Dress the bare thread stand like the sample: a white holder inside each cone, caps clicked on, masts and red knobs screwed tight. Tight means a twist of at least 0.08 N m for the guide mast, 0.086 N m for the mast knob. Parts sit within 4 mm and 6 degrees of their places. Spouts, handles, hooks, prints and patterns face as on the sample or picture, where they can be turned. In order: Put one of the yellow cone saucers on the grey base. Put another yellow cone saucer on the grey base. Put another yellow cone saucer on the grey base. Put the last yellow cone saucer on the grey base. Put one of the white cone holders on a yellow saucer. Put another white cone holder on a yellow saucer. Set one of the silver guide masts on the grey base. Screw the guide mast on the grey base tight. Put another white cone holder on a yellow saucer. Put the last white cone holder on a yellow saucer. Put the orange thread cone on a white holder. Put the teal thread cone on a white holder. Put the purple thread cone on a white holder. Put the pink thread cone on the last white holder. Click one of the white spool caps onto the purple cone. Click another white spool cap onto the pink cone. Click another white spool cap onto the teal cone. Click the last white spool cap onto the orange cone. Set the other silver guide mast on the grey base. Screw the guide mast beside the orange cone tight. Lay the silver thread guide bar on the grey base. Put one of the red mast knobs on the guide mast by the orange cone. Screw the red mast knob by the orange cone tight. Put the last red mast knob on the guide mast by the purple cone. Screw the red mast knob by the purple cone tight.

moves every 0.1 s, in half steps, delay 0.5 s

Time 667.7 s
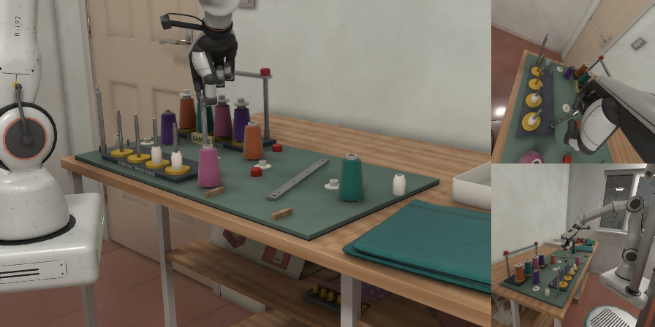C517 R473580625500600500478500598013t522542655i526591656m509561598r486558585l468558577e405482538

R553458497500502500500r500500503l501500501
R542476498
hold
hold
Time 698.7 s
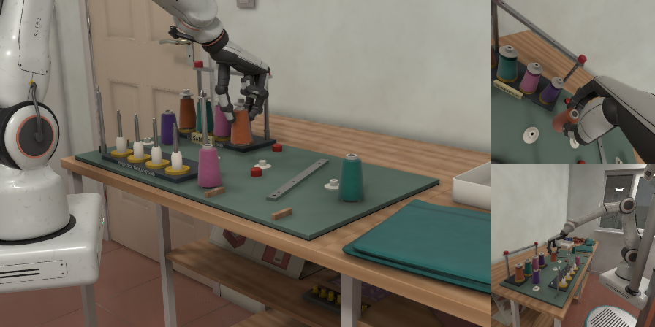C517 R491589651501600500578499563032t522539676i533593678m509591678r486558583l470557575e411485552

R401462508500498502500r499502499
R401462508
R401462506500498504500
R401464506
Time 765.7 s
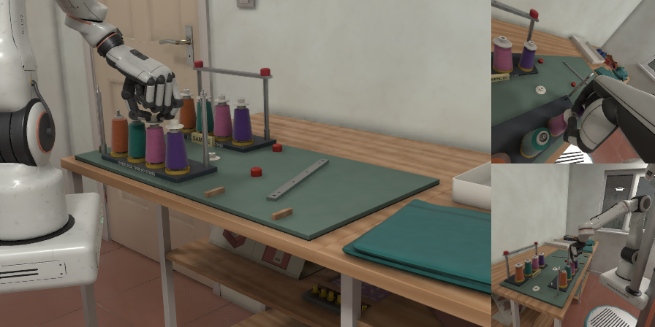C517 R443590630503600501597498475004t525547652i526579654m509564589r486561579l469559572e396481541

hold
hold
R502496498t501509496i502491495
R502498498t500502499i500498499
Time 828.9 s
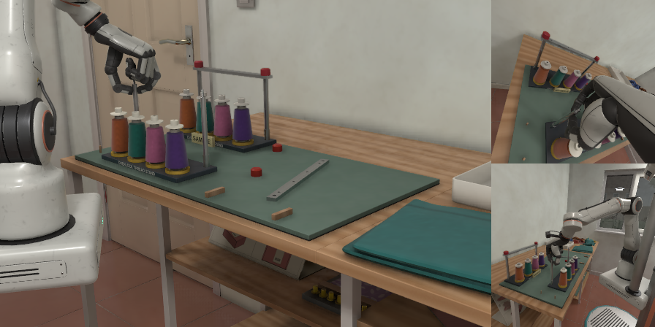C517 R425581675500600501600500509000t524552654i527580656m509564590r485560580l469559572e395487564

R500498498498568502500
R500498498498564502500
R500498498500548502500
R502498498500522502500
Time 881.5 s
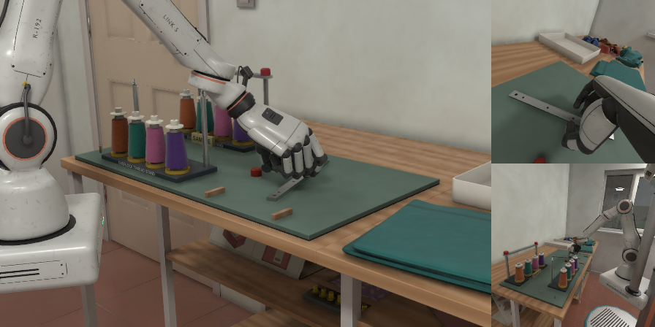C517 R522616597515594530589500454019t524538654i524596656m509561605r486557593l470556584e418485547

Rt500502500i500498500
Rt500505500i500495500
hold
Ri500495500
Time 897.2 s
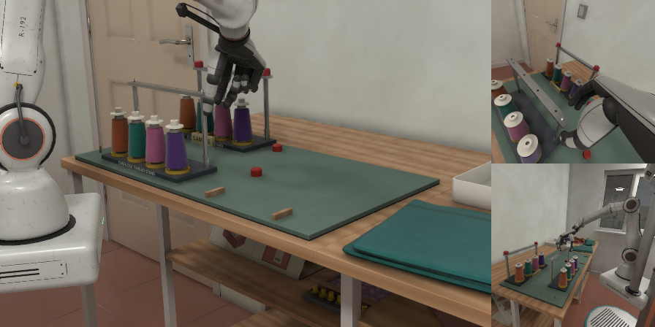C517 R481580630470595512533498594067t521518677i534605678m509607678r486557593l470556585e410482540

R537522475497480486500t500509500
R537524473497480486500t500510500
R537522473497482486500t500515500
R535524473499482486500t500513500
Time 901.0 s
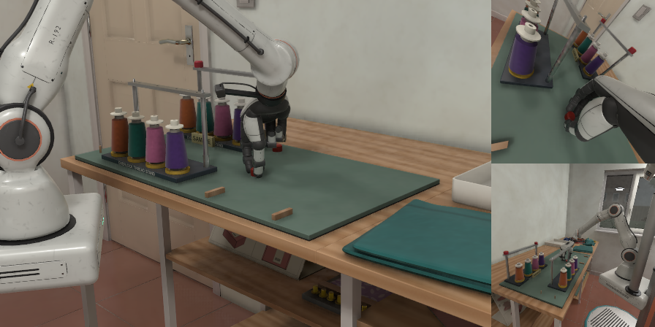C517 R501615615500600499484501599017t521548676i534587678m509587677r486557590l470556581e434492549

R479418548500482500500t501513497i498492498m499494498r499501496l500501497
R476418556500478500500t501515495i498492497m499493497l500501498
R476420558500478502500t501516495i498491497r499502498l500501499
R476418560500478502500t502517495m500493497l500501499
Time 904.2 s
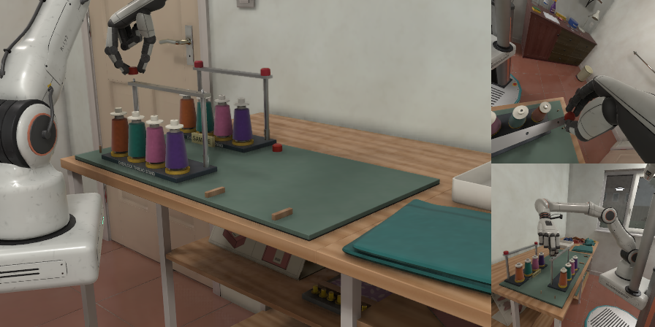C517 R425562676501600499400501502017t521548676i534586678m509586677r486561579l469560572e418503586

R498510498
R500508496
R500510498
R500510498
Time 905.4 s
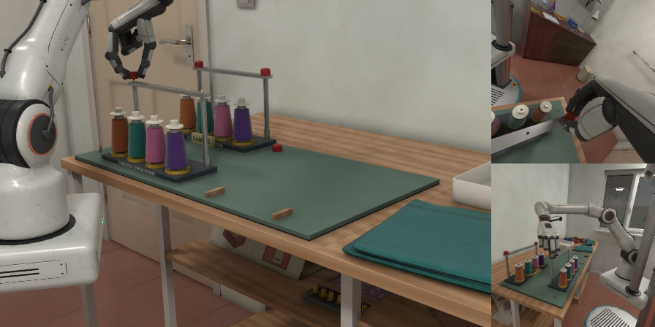C517 R425566676500600499400500502017t521548676i534586677m509586677r486561579l469560572e418504587

R497502492502538500500
R499502490502538500500
R503502492502538500500
R505502494502538500500t504516496
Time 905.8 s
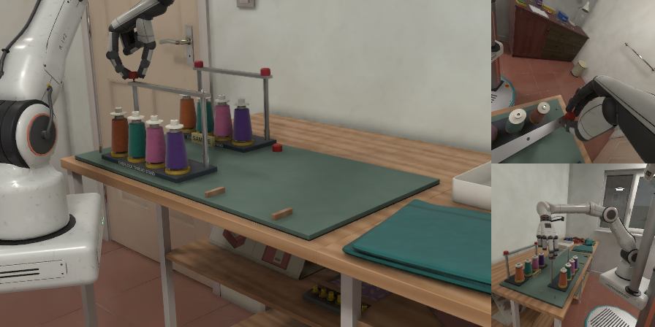C517 R425566677500600498401500517017t521548676i534586677m509586677r486561579l469560572e418502584

R506502497500536500500
R506502501500536500500
R502502502502538498500
R498504500502536498500
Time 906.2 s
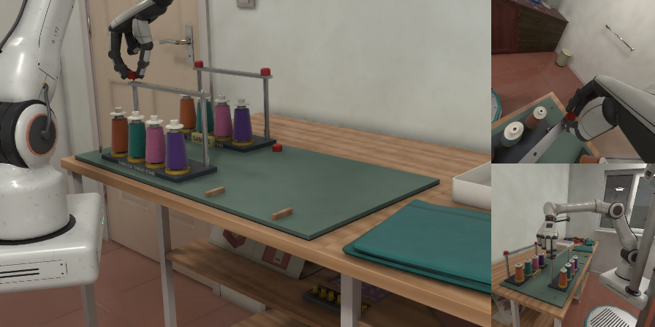C517 R425566676499600498410500543017t520548676i534585677m509586677r486561579l469560572e415495575

R496506496502532498500
R497508494502528498500
R497508494500518500500
R498508496500506500500
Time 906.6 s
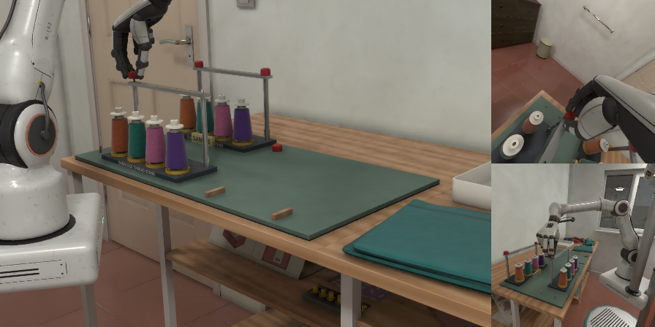C517 R426566676498600498425500567017t522548676i534586677m509586677r486561579l469560572e412490567

hold
hold
R498502496
R498496496
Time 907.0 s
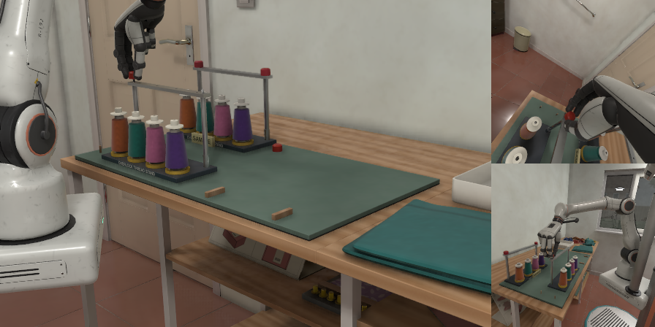C517 R425566676499600499442500582017t522548676i534585677m509586677r486561579l469560572e408486560

R498492496
R500488498
R500490498t501517495
hold
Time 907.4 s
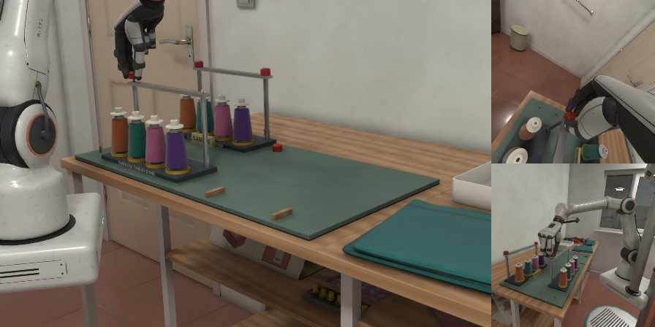C517 R425566676499600500443500582017t521547676i534585677m509586677r486561579l469560572e407486559

hold
hold
hold
R502502498
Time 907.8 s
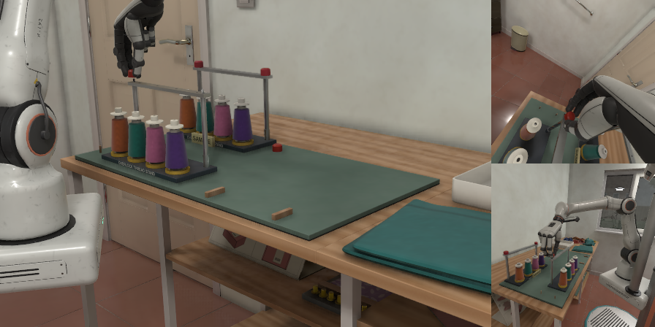C517 R425564676499600499443500582017t522547677i534585677m509586677r486561579l469560572e407486558

R502506498
R502508498
R500508498
R500508498
R500508498
hold
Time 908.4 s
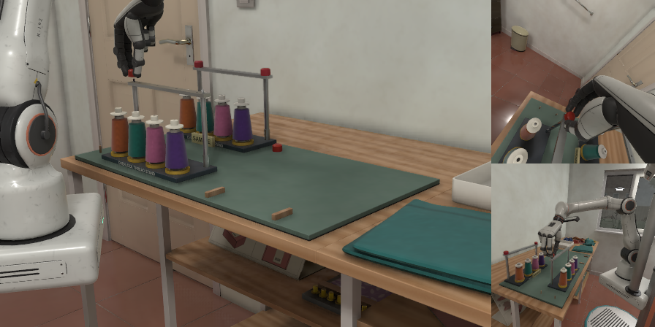C517 R425564676499600499443500582017t521547676i534585677m509586677r486561579l469560572e407486558

hold
hold
R498502498500502500500
R500500500500516500500
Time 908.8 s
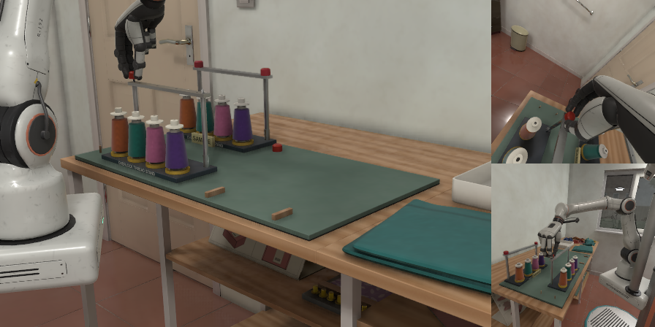C517 R425566676499600499443500582017t521547676i534585677m509586677r486561579l469560572e407486559

R500502502500530500500
R496502500500536500500
R494502497502536498500
R495500493502536498500
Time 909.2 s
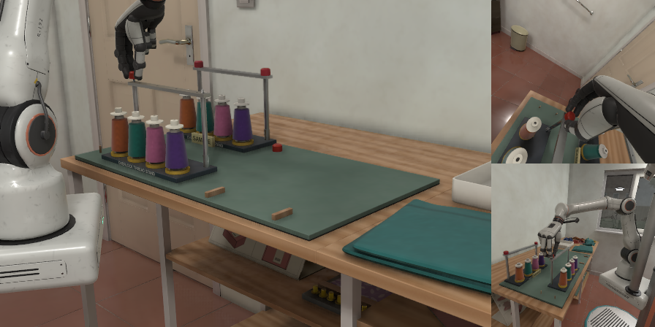C517 R426566676499600499443500582017t521547676i534585677m509586677r486561579l469560572e407486559

R497502492500538498500
R499502494500538500500
R503498494502538498500
R504496496502536498500
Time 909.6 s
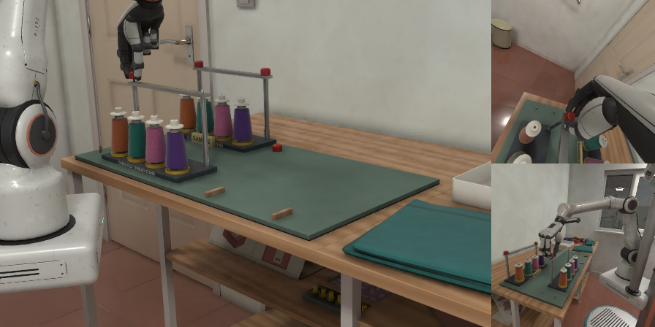C517 R426566676498600499459500591017t521547677i534585677m509585677r486561579l469560572e405485555

R504496500500536498500
R502498502500536498500
R500498504500536498500
R500500500500532498500
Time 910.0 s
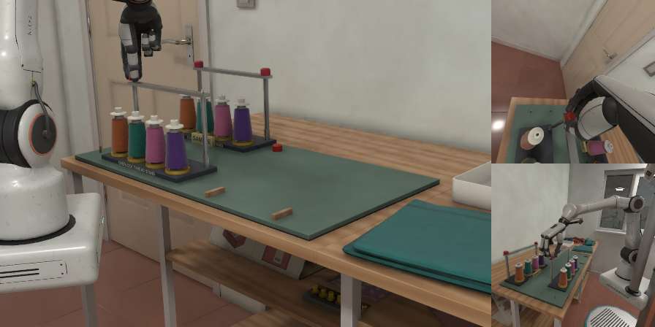C517 R425566675498600499486500599017t521547676i534585677m509586677r486561579l469560572e401483548

R500502498502528498500
R500502498502516498500
hold
hold
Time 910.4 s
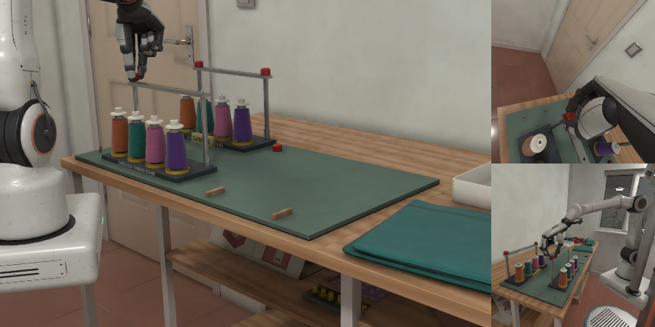C517 R425566676498600500514500599017t522547677i534585677m509585677r486561579l469560572e399482544

R502502498498506500500t500516495m500494497
R500502496498518500500t499514496i498493498m500495498
R500502496500532500500t499513496i498494498m500496498
R500502496500546498500t500512497m500496499
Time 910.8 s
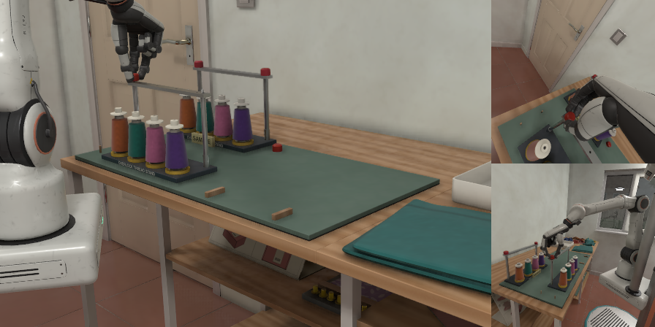C517 R425567676499600501533499594017t522547677i534585677m509585677r486561579l469560572e398482543

R500502496500552498500t500511497
R500502498498558500500t500510497i498494498m500496499
R500502498498572500500
R500502498498584498500
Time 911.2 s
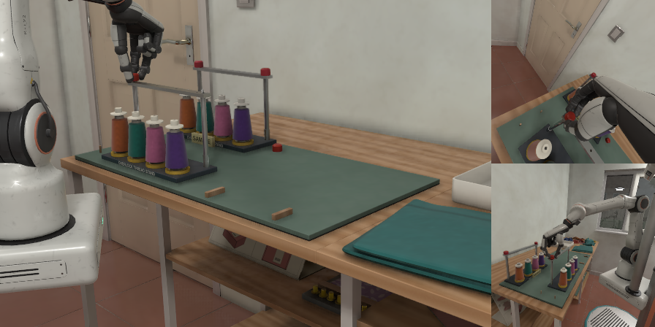C517 R425567676499600501539500592017t521547677i534585677m509585676r486561579l469560572e397482543

R500502496498588498500i499495498m500497499
R500502496498590500500
R498502498496590500500
R498502498496586500500
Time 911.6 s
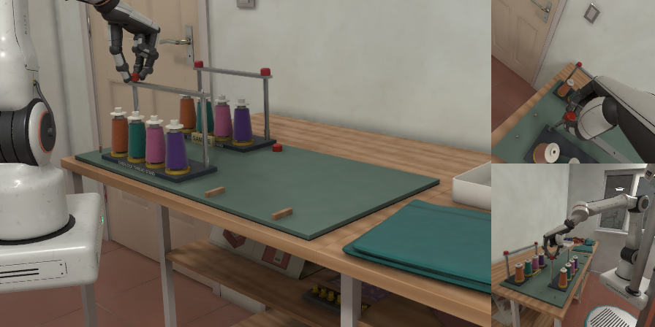C517 R425567676499600502570499571018t521547677i533586677m509586677r486561579l469560572e396482546

R498502498496584502500
R500502496496580502500
R500502496496574502500
R498502496498560502500
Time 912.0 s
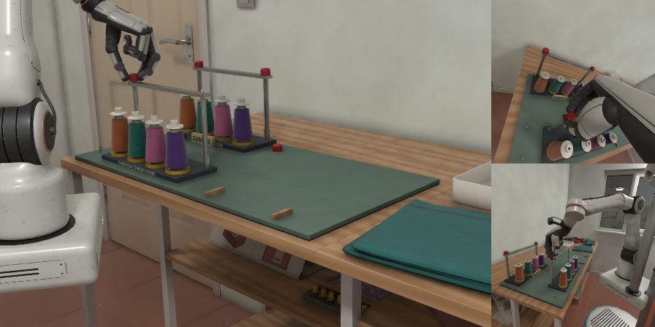C517 R425567676501600503599499514018t521546677i533586677m509585676r486561579l469560572e394486561

R498504496498548502500
R498502496498534502500
R498502498498518504500t499510497i499495499
hold
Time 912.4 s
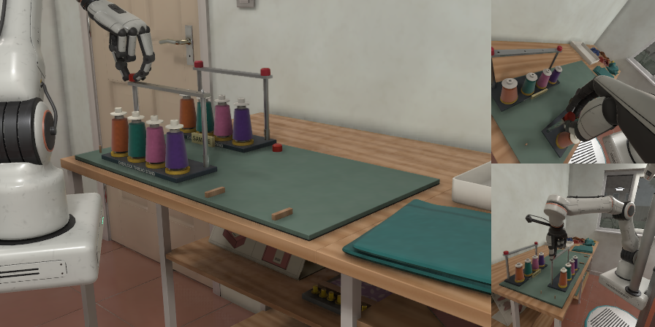C517 R425567676503600502588498452018t521546677i533586677m509585676r486561579l469560572e394497582

R498502496500500502500
hold
hold
Ri499496499
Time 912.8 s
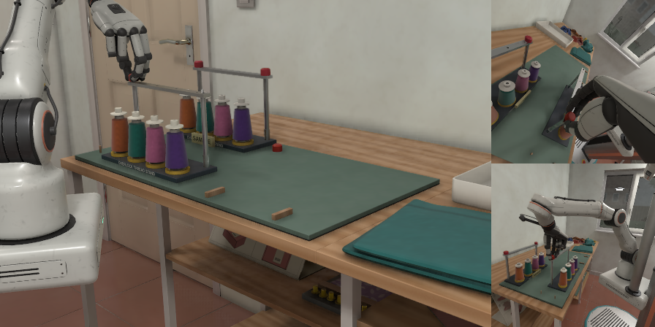C517 R425567676503600500565498424018t521546677i533586677m509585676r486561579l469560572e395507594

Rt500505499i500498500m500499500
Rt500499500i500500499m500501500
R498502496500496502500i500501500
R498502496500488502500t500498500i500502500m500502500
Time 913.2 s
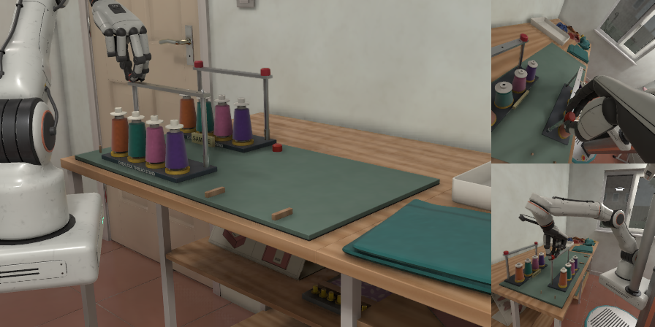C517 R425567676503600500563499422018t521546676i533585677m509585676r486561579l469560572e396508595

R498498496500468500500t500498500i500502500m500502500
R498498496500448500500t500497500i500504500m500504500
R498498498500440502500t500496500i500506501m500505501r500499502l500499502
R500496498500432502500r500497509l501497508
R500496498500422500500i500504501m500503501r500498507l501498505
R500496496502414500500l501498508
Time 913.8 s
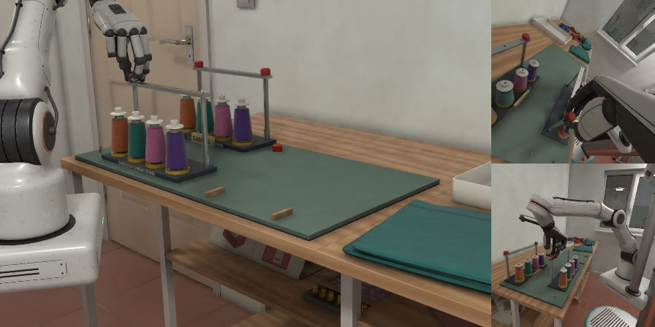C517 R425567676502600500566499424022t521544677i533587678m509587676r486561579l469560572e396506594

R500496496502412500500r500498505l501499506
R500496496502408502500
R500496498502406502500r500498504
R500496496502404500500r500500503l500500501
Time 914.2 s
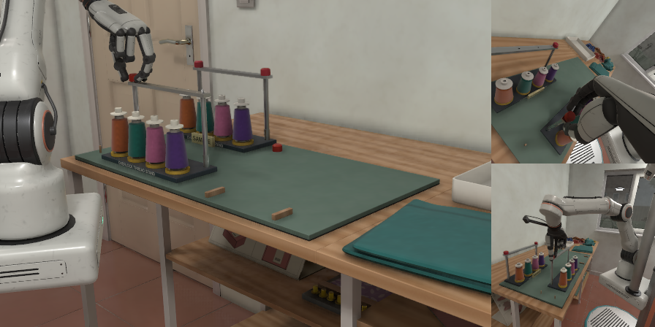C517 R425567676501600499591499459031t521540677i533592678m509592677r486559583l469558575e394496582

R500496496504412500500
R502494496504428500500r500501502
R502496496504442500500
R502496498502446500500
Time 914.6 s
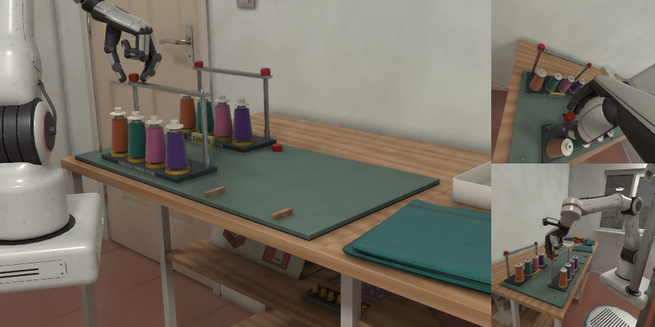C517 R424567676500600498597500524033t521539677i533594678m509593677r486556590l470556583e395486561

R504496498502448502500
R504496498502450502500
R504496496502454502500
R502496496502454502500
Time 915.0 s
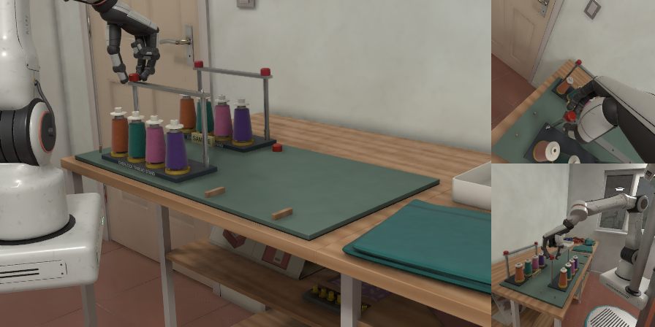C517 R424567675501600498564501577033t521539677i533594678m509593678r486556593l469556584e397482547

R502498498502452502500
R502498500502450502500
R502498500502448502500
R502498498502446502500
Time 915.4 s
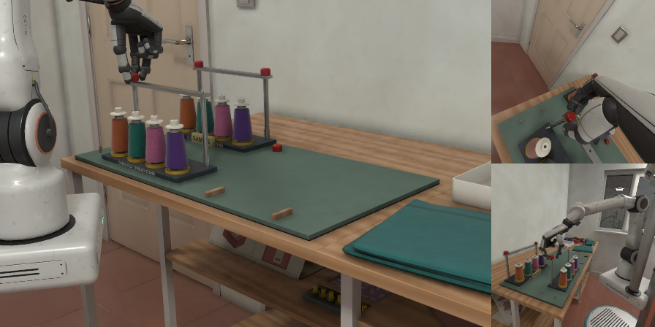C517 R425567676501600498529501596033t521539677i533594678m509593678r486557594l469556584e398482544

R502498498500446502500
R502498500500442502500
R502498500500432502500
R502498500500426502500
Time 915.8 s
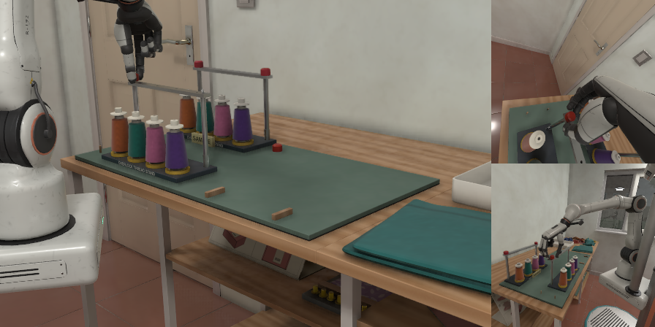C517 R425567676501600499494501600033t521539677i533594678m509593678r486557594l469556584e400482547

R500498500498422502500
R500498498498414502500
R502500498498412502500
R500500500498420504500
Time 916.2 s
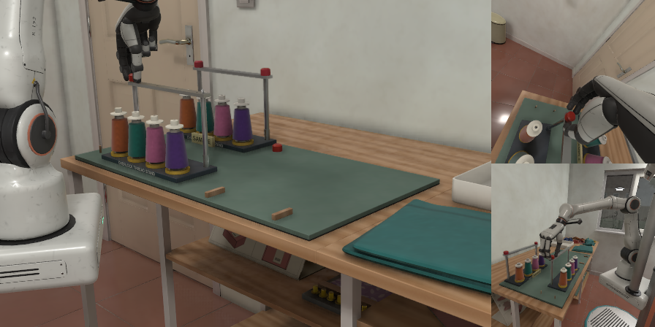C517 R425567676501600500454501589033t521539677i533594678m509593678r486557594l469556584e405484555

R498500500496430502500
R500498500496444502500
R498498500496458502500
R498500498498476502500
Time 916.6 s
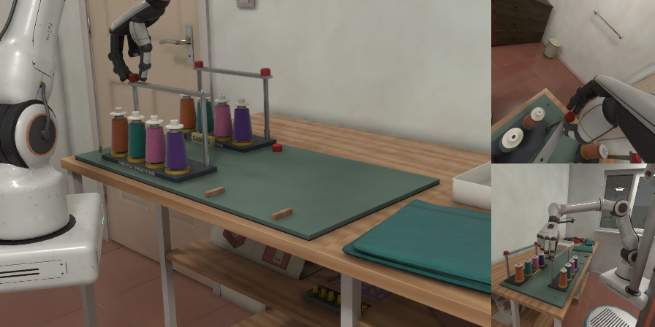C517 R425567676502600500413501548033t521539677i533594678m509593678r486557594l469556584e413492570

R498500498498488500500
hold
hold
hold
